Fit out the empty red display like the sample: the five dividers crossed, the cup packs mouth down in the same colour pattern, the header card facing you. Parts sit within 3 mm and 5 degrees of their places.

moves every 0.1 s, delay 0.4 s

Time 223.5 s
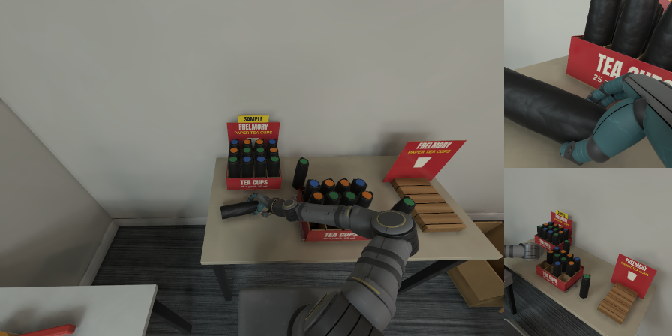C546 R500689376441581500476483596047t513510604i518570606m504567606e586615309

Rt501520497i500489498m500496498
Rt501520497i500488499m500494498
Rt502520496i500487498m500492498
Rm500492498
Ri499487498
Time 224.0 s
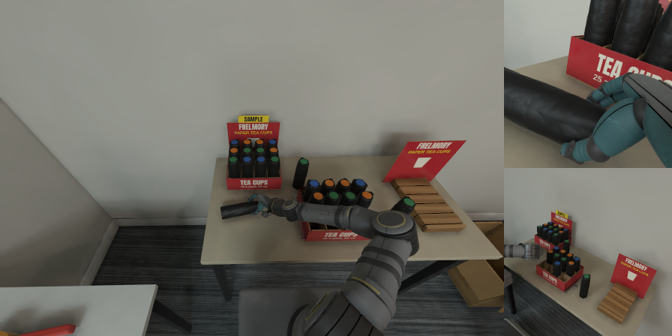C546 R500689376441581500476483596043t513511604i518568605m504565605e586615309

hold
hold
hold
hold
R499500500
hold
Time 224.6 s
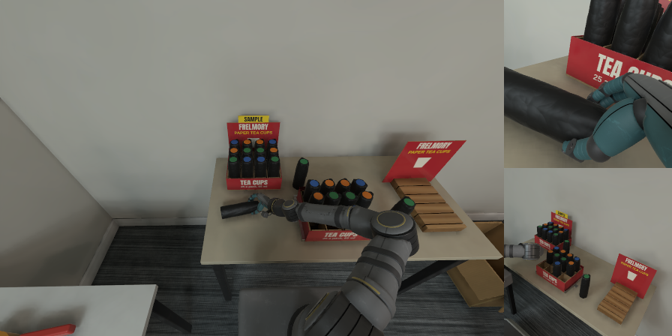C546 R500689376441581500476483596041t513513604i517567605m504564605e586615309

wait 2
R498494502501497496500
R496488505502495491500
R493482507504493486500
R492479508505491483500t500519496i500487498
R491478508506491482500
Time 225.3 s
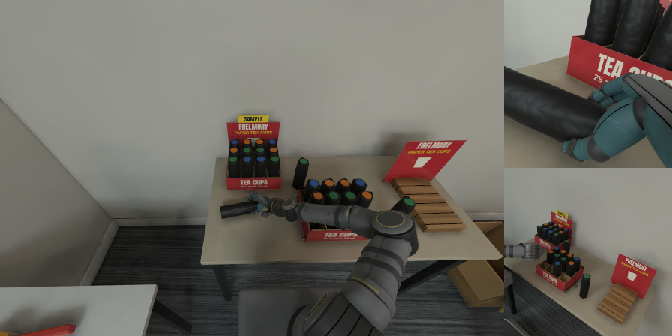C546 R500689376441581499476483596041t513513604i517567605m504564605e585614309

R491477508507490481500
R490477507507490481500
R491477506508490481500
R491478506508490482500
R491479505509490482500
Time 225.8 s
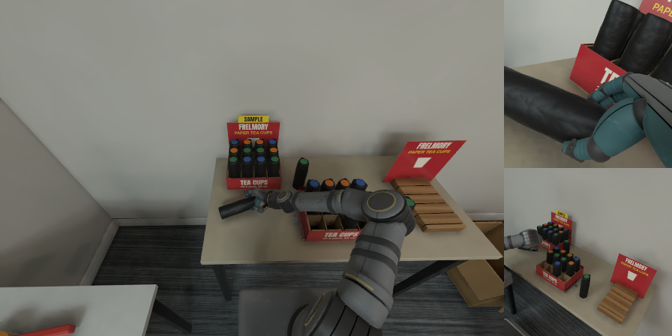C546 R498683379458591499463483591041t512513604i517567605m504564605e573595315

R490481503509491483500
R490482502509491483500
R490483500510491483500
R491483499510490483500
R491485497511490483500
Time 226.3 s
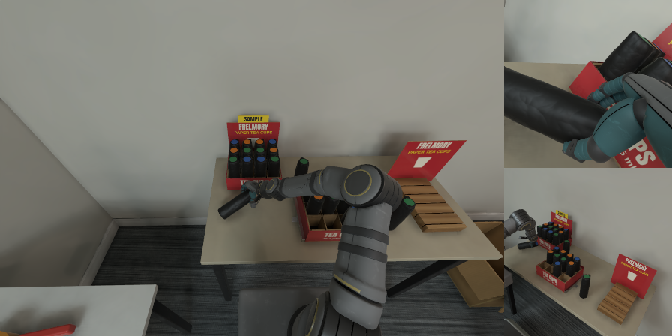C546 R494674381484598507445485582041t512513604i517567605m504564605e556578315

R491486496511490484500
R490487495512490484500
R491488493512490484500
R491490492513490485500
R491491490513490485500
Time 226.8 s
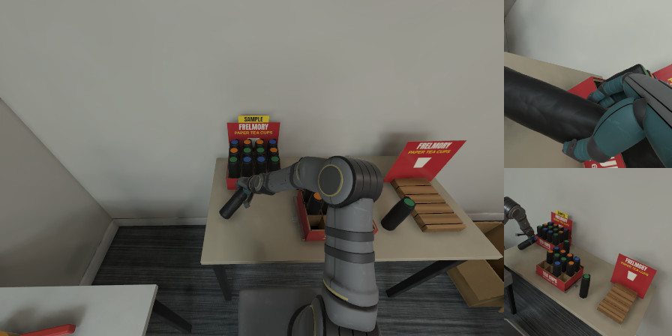C546 R491668381504598520432488572041t512513604i517567605m504564605e540569310

R491492489514490485500e477492483
R491493488514491486500e479493484
R492495486514491486500e481495486
R492497485514491487500e481496487
R492498484515490487500
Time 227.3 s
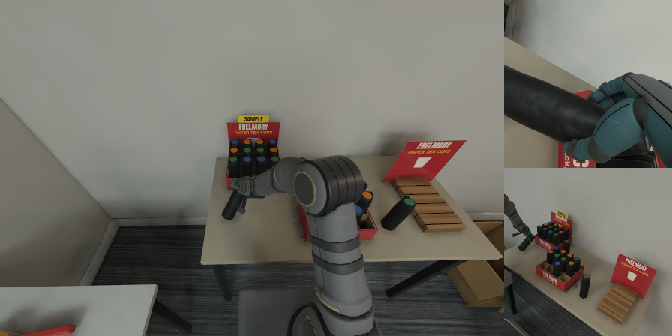C546 R488664378520590539421492560041t512513604i517567605m504564605e529564303

R492500483515490487500
R491501482516490488500
R491503481516490488500
R492504482514491490500
R494505484512493491500
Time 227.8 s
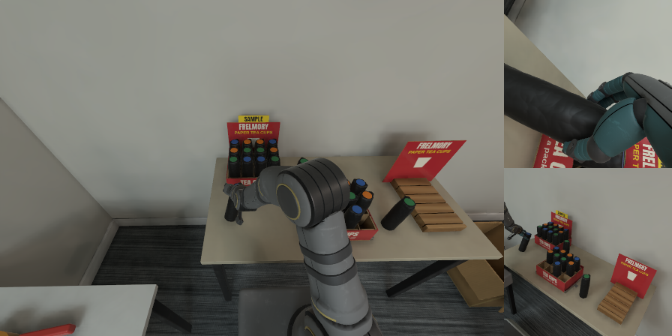C546 R485662373529576559412496548041t512513604i517567605m503564605e522562298

R497504489
R499503494504498497500t502519497
hold
hold
R502502501
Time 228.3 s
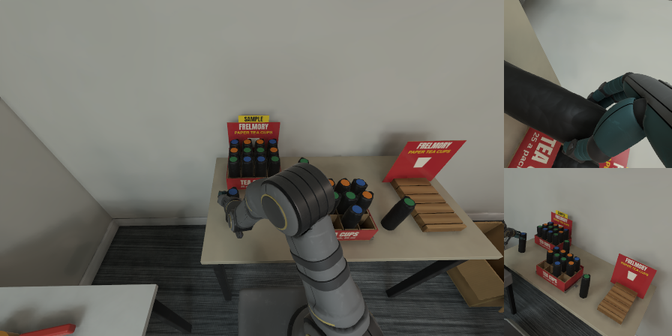C546 R481662367530560574407499538041t512513604i517567605m503564605e516563296

hold
Rt502515498i500491499m500494499
Rt501505500i500497500m500498500
Rt500499500i500501500m500501500
Rt500499500i500501500m500501500
Rt500499500i500502500m500502500
Rt500498500i500502500m500503500
Rt501495500i500506500m500507500
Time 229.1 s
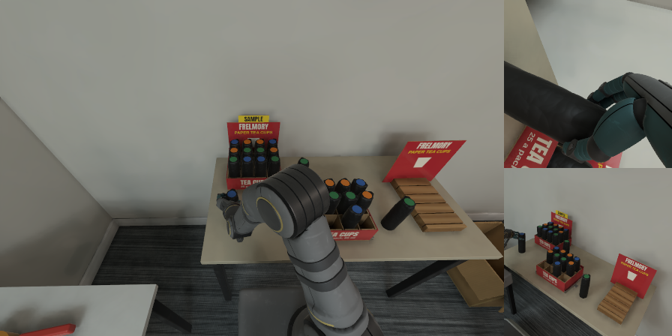C546 R481662366530557576407500537043t512511605i517568605m503565605e516563296

Rt501490500i500510500m500511500
Rt501492500i501507500
Ri501503500
hold
hold
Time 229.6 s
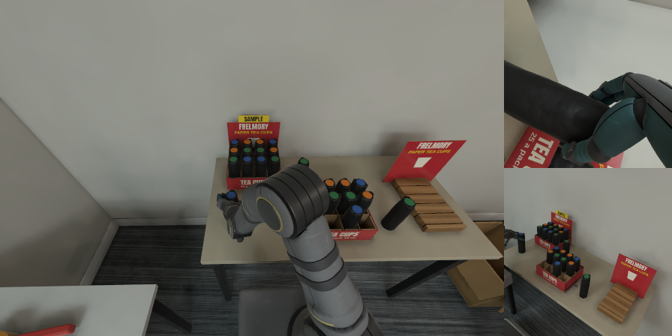C546 R481663366530558576407500537055t512506605i517575605m503572605e516563296

hold
hold
hold
hold
hold
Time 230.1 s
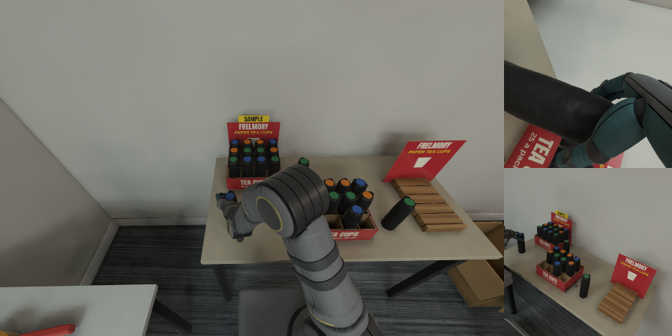C546 R481663366530558576407500537065t513501605i518578605m503577605e516563296

hold
R500499500498501501500
R500498500495502503500
R500497500491504506500
R500495500487506509500
R500495500483507511500
R499494500481508512500
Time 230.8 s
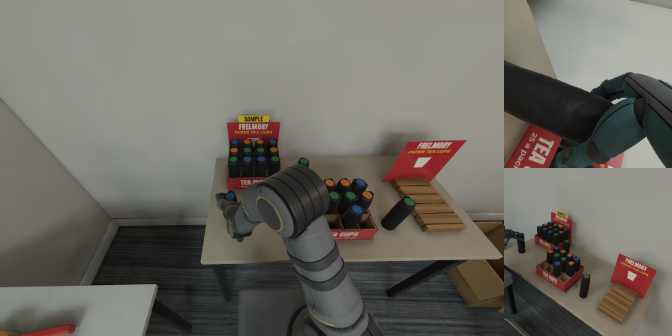C546 R481663366530560575407500537065t513501605i518578605m503577605e516563296

R500494500481508512500
R500494500481508512500
R500494500480508513500
R500494501480509513500
R500494501480509513500
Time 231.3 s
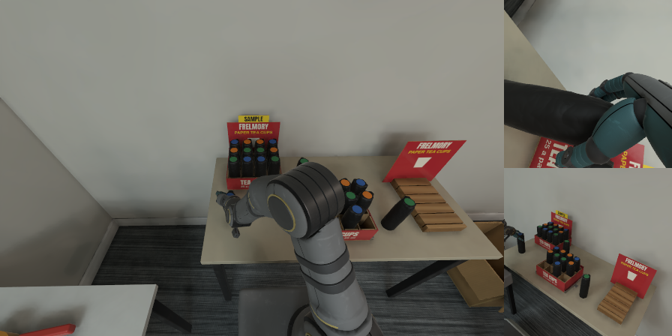C546 R481661366527578557412496546065t513501605i518578605m503578605e521560294

R500495500480509513500
R500495500480508513500
R501495500481508513500
R500495501481508512500
R500495501482508512500
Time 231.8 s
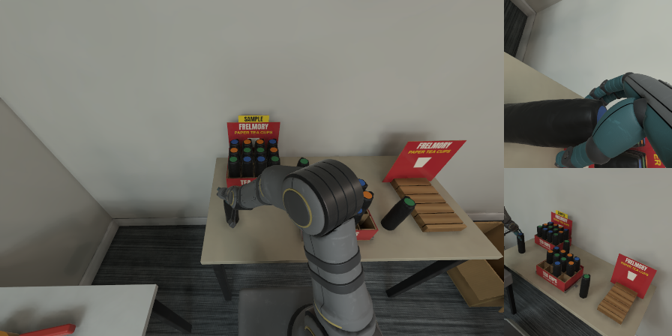C546 R480660365516595528419496559065t513501605i518578605m503578605e526558295

R500496501485507510500
R501497501489505507500
hold
R501499500497501502500
hold
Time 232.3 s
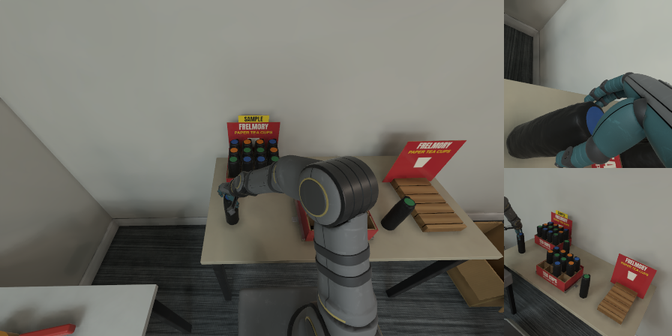C546 R479659364504600505426499567065t513501605i518578605m503578605e533560298

Rt500503500i500496500m500497500
Rt500505500i500494500m500495500
hold
Rt500505500i500494500m500495500
Rt500505500i500494500m500495500
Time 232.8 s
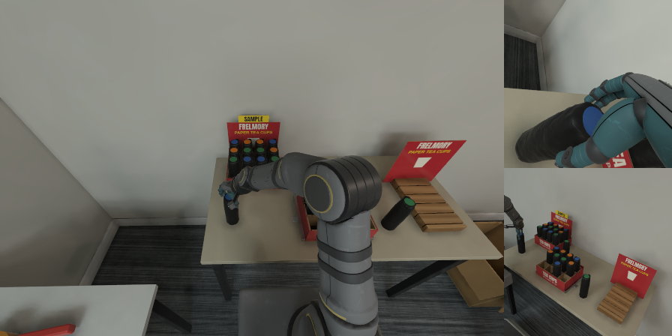C546 R479658364500600500427500569064t513501605i518577605m503577605e534560299

Ri500495500m500495500
Rt500504500i500495500m500495500
Rt500504500i500495500m500495500
Rt500504500i500495500m500495500
Rt500504500i500495500m500495500
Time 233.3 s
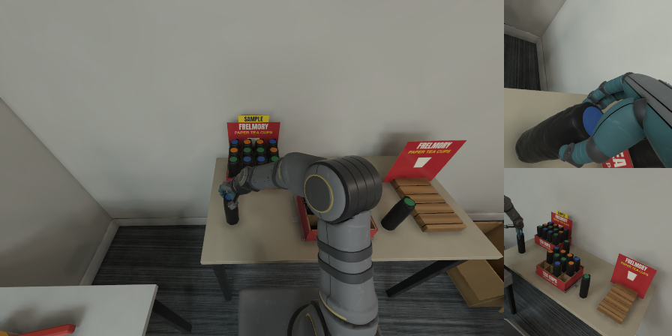C546 R479658364500600500427500569047t513508605i518567605m503569605e534560299

Rt500499500i500501500m500495500
Rt500505500i500498500m500499500
Rt501513499i500494499m500498499
Rt501521496i500488497m501496498
Rm501494498
Rt501520496i499486497m501491498
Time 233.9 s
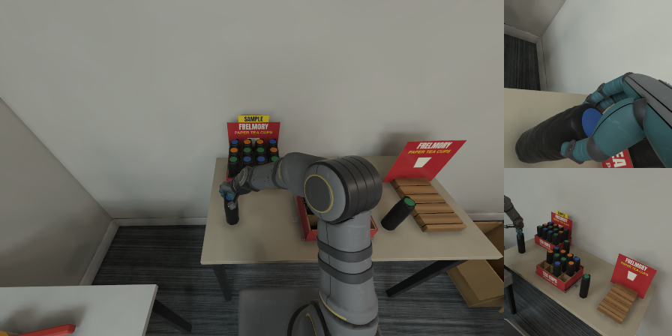C546 R479658364500600500427500569041t513510605i518563605m503563606e534560299

Rt501519496m500491498
hold
hold
R501492500
R504482500
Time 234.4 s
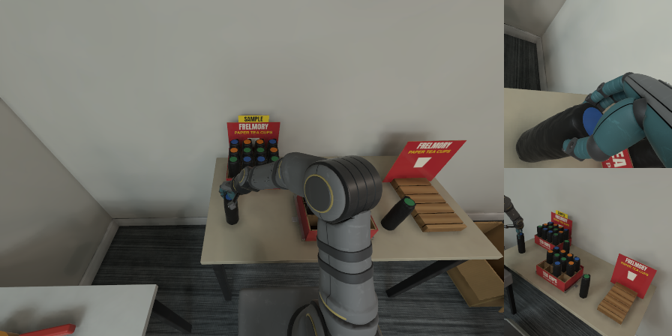C546 R479658364500600500427500569036t513514604i518562605m504563605e534560299

R512465498
R523453496
R538450494
R551454492
R560460492
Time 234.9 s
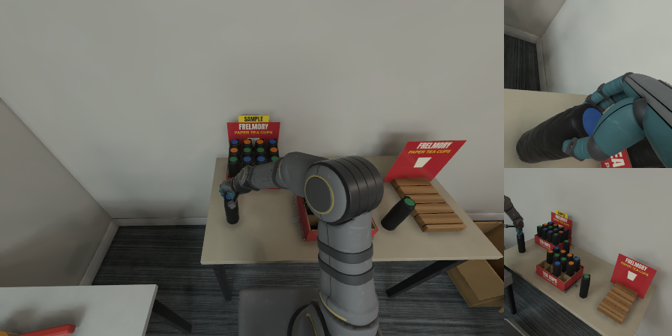C546 R480654364500600500427500569036t513514604i518561605m503563605e535558296

R564463491
R566465490
R568466490
R568467490
R568467490
